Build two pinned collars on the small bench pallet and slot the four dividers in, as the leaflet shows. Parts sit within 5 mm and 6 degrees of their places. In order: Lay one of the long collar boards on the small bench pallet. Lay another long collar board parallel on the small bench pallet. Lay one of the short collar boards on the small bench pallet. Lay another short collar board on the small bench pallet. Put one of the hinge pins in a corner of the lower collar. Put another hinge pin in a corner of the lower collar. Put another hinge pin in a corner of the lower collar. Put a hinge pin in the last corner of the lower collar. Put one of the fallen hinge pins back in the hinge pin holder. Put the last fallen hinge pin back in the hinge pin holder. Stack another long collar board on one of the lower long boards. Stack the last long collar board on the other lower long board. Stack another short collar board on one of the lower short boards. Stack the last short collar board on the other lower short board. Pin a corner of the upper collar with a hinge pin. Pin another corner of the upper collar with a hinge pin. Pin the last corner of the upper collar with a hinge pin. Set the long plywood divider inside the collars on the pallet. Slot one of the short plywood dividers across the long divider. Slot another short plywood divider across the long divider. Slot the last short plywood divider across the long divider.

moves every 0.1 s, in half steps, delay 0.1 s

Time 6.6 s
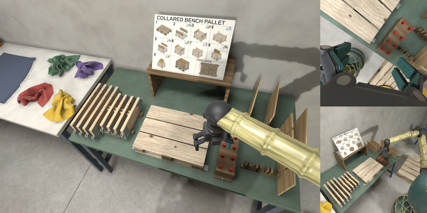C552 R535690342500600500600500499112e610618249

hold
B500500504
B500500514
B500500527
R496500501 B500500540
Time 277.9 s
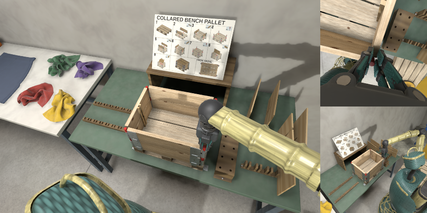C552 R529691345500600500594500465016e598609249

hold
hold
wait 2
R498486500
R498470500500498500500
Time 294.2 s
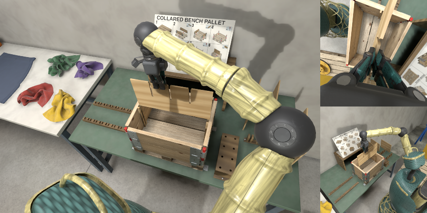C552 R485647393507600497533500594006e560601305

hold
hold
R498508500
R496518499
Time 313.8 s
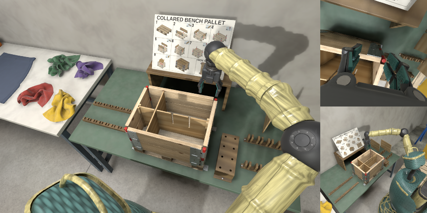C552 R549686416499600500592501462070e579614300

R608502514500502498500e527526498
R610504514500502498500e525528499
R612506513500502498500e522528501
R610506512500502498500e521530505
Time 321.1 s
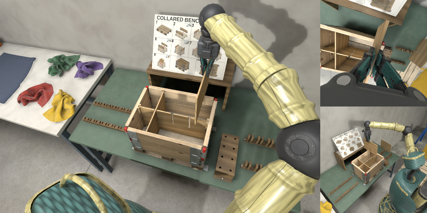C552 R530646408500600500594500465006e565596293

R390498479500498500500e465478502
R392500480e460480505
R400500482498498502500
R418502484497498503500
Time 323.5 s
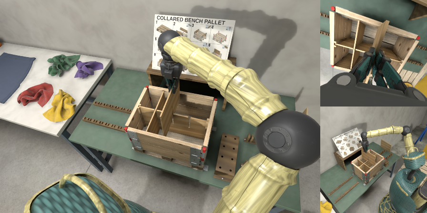C552 R498665401500600499594500467006e557593297

R501560496e510512510
R498546498e508512512
R498534500
R500520500
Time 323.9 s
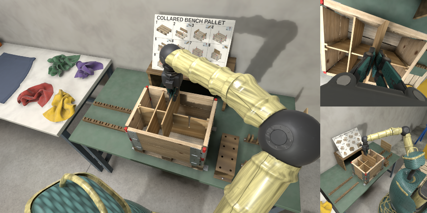C552 R499676401500600499594500467006e558596299

R500508500
hold
R498500500
hold
hold
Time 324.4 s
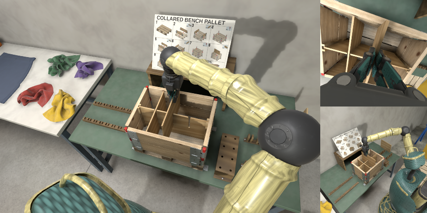C552 R498677401500600499594500467006e558596299

hold
R500510500
R500526500
R500548500
R500562500e509518516
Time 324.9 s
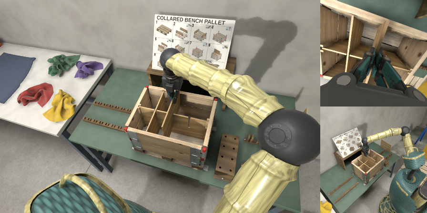C552 R499681401500600499594500467006e558597301

R498566498e510522519
R500562498e506518518
R500546500e503512515
R498532500e504510511
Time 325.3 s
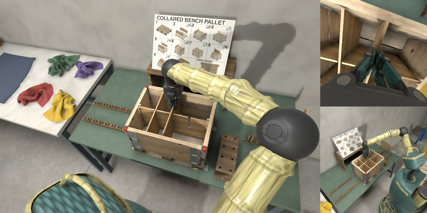C552 R499695401500600499594500467006e560601304

R498518500e503506507
R500512500e501504504
Re500502502
R498502500500500500516
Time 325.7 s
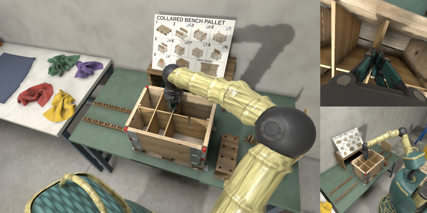C552 R499699401500600499594500467006e560602306

hold
hold
hold
hold
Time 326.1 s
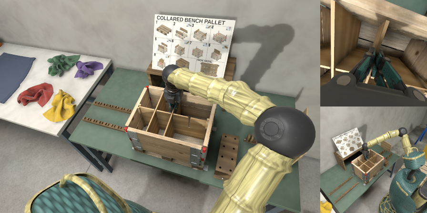C552 R498699401500600500594500467006e560601305

hold
R500500500
hold
hold
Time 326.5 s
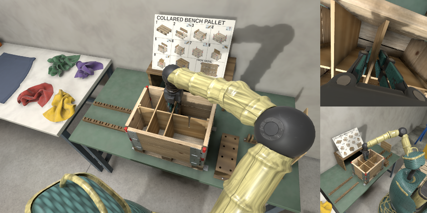C552 R499700401500600499594500467022e560602306

hold
hold
R500488500
R500472500
R504450499e502488482
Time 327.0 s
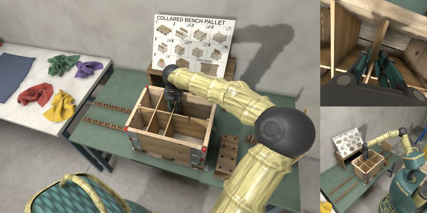C552 R499698401499600499594500467022e559601305

R513436497500500500540e508486475
R538446494500500500540e521492470
R566468490500502500540e535500465
R589486487500502500530e548508460
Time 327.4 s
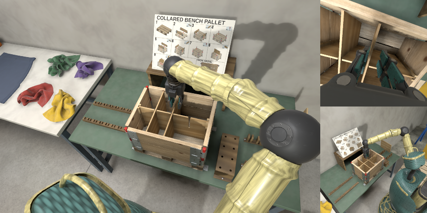C552 R504687400500600500594500467053e564599298

R602496484e555512455
R608500483500502498500e557516455
R608502483e555518457
R608502483500502500500e553518457
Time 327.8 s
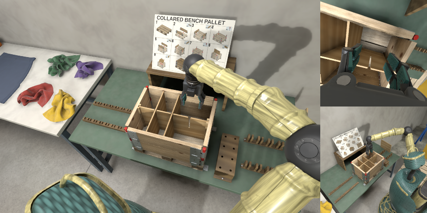C552 R526686397500600500594500465070e576602289

R608502483500502500500e549520456
R609500481500502498500e547522457
R609502481500504498500e544522459
R606502485e539522462
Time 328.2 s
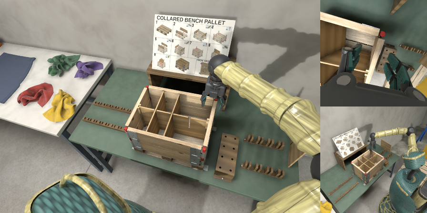C552 R550686393500600500593501464070e587607279

R606502485e537524465
R608502483498502498500e537524465
R608504483e534524469
R608506483e531526470
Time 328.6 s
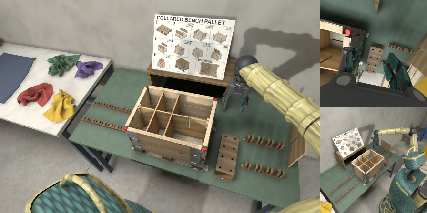C552 R573687389500600500593500462070e595613271

R606504485500502498500e529526472
R606504485e528524476
R604504484e525524479
R606504485500502500500e522524482
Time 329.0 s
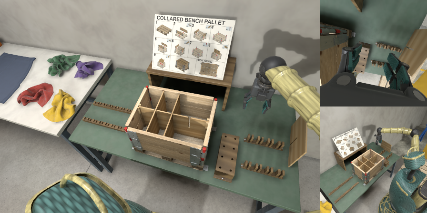C552 R597688386500600500592500461070e602619266

R606504485e522526484
R606502483500502498500e521526488
R606504483e518526492
R606504485500502498500e515524497
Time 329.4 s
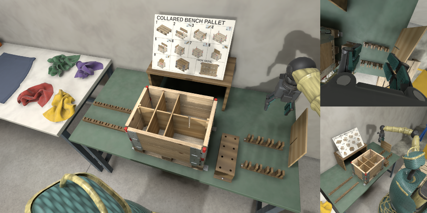C552 R620689383499600501592501460070e606625263

R606504485e514524503
R608504483e513524507
R604504484500502498500e512524511
R593502486e509520514
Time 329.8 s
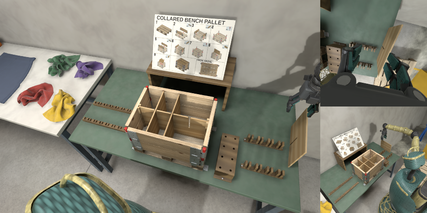C552 R644690379499600501591501459070e609630264

R578502489e507518516
R557500494e505516513
R538500496500502498500
R519498498
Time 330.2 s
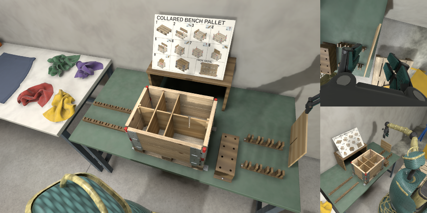C552 R660691377499600501591501458070e610634267

R506498499
R502498500
hold
hold
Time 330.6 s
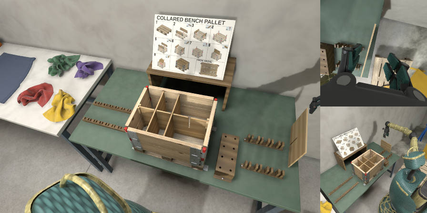C552 R662691377500600501591501458070e610634268

hold
hold
hold
R496508501498500500460
R491522504498500500460
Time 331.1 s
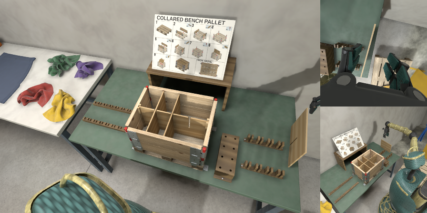C552 R662691377500600500591500458067e610634268

R486544509500500500460
R483560511500500500477
R484568509e510522500
R486564507e512524501
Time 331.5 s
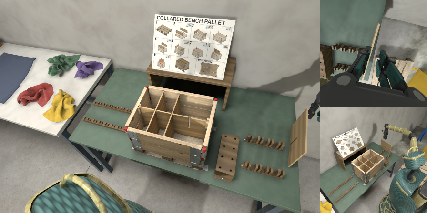C552 R659703379500600500591500458024e612637269

R491558504e510522500
R496550501
R496542499
R498532500
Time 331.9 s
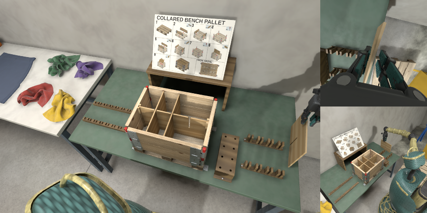C552 R657715379500600500591500458024e613641269

R498520500
R498510502
hold
hold
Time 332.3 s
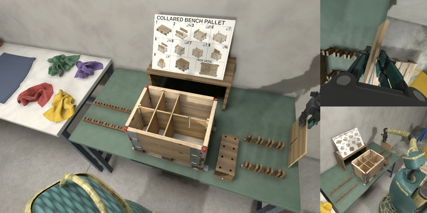C552 R657718380500600500591500458024e614642269

R498498500500498500476
hold
hold
hold
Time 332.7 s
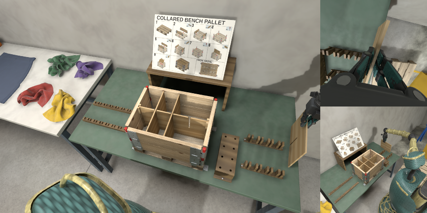C552 R657718379500600500591500459005e614642269

hold
hold
R498484500
R498468500
R498440500e492482498
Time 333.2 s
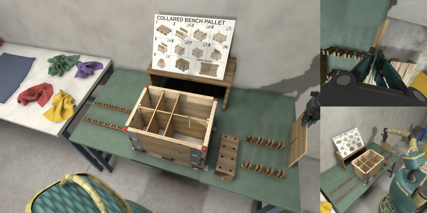C552 R657714379500600500591500459006e613641269

R496416501e490476500
R487404501e486468499
R472404504e482462498
R445414506e481460494
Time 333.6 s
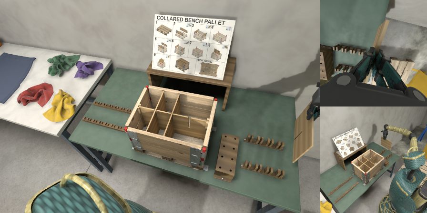C552 R655697380500600500591500459006e611634268

R420426511e480458489
R405438511498498500500e478458489
R399446510e480460489
R397452510500496502500e479464491
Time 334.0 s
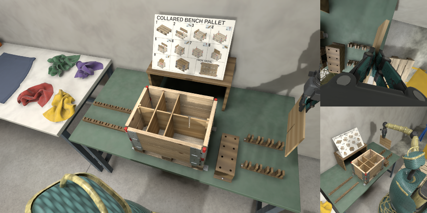C552 R636683382501600500591499459006e606625265

R397450512e477464495
R397450512e475464501
R394450515500498500500e472462504
R393450513500496500500e472462508
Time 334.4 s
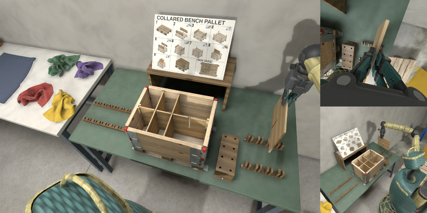C552 R614673384501600500592500461006e601617264

R393450513e469464509
R397450512500498502500e469464511
R397450512500498502500e466464515
R397450512500498502500e464464514
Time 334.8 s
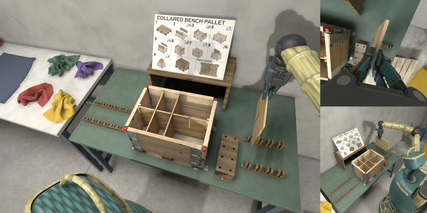C552 R592662386500600500593500462006e594609266

R395450513500496500500e461464518
R396450514e459466519
R397450512e458466521
R397454512500498502500
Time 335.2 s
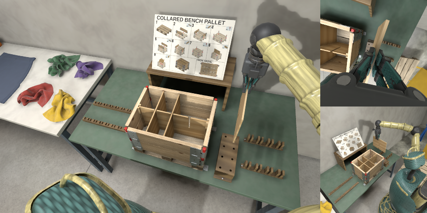C552 R570652389501600500593499464006e585601270

R395458513
R391470512500496502500e455472525
R386482513e457476527
R388492514500498500500e455476529
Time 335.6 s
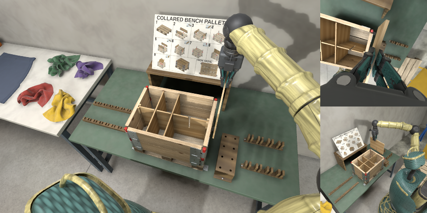C552 R546645391500600500594500466006e575595275

R389498512e454478531
R397500510e457482529
R412502509498498502500e461486528
R437506508495498503500
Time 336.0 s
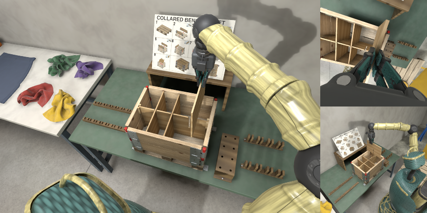C552 R523646394500600499594500467006e566590281

R460510505495500503500
R481510502495500503500
hold
R500502500498500502500
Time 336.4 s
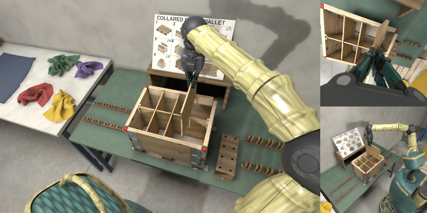C552 R519647394499600497594500467006e563590284

hold
hold
hold
hold
R501508496
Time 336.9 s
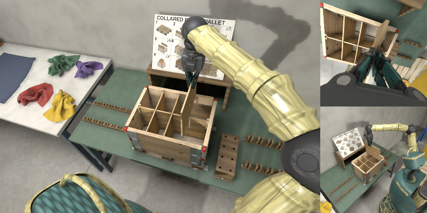C552 R519648394499600496594500467006e563590284

R502516492
R503518497
R503514507
R503512513
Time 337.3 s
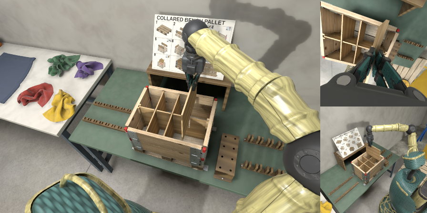C552 R520651394499600496594500467006e564591284

R502514511
R498526498502500500500e512508501
R496540489504500499500e518506492
R495554487504500499500e516506491
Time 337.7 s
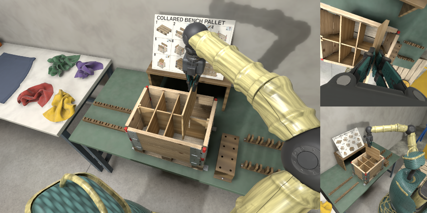C552 R520656395499600497594500467006e566592284

R494566488502500498500e513508497
R495568495e511512505
R498562498500500500500e510514508
R500548500e510512508
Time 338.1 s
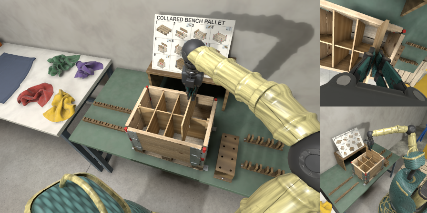C552 R519670393500600500594500467006e568594285

R500534498
R498518500
R498510500
hold
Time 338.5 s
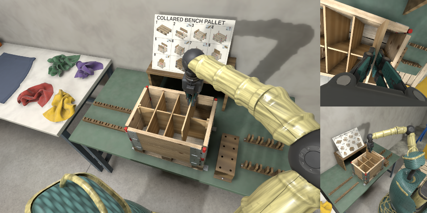C552 R519677393500600500594500467006e569595286

hold
R500500500
hold
hold
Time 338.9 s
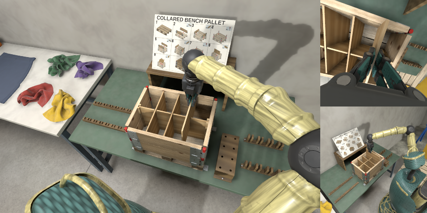C552 R519677393499600500594500467006e569596286

hold
R498510500
R498526500
R498546500
R500560500e511518517
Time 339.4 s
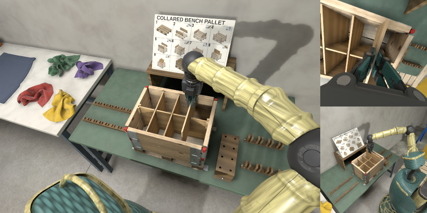C552 R519681393500600500594500467006e569596288

R500566500e512520519
R500562500e510518519
R498548500
R498532498
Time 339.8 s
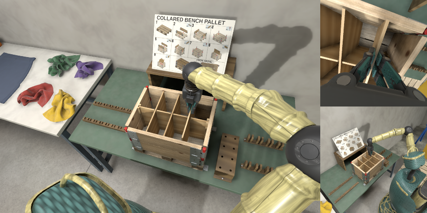C552 R519695393500600500594500467006e571600292

R498518500
R500512500
R498506500
R498502500500500500516
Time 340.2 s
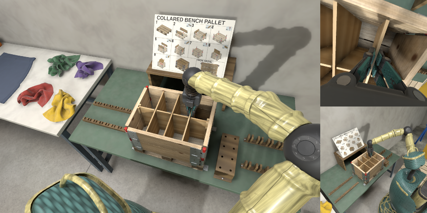C552 R519699393500600500594500467006e571601293

hold
hold
hold
hold
